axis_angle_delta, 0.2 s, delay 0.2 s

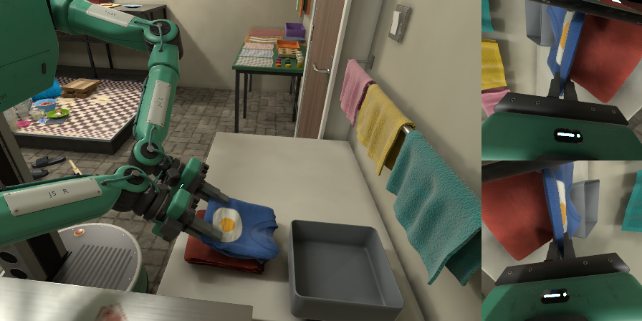R 681 -259 91, 84 0 -55, 55 0 84, 8. L 679 -145 95, 84 0 -54, -54 0 -84, 8. Base. Camera 770 -678 571, -7 83 -55, 99 11 3

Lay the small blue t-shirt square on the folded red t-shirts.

right position: -1.5 0.0 -1.6; rotation: 0.12 -0.99 -0.02 1.8; gripper: 0.6
left position: -1.4 0.0 -1.6; rotation: -0.14 -0.99 0.02 2.0; gripper: 0.6
base: 0.0 0.0 0.0
